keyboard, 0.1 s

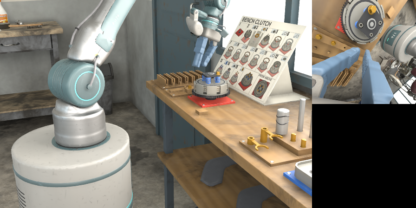R 146 322 1438, -31 93 -23, -74 -38 -56, 13. Base. Camera 437, -1 31 95, 100 3 0

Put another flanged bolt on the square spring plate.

> a6 f13 w7 q8
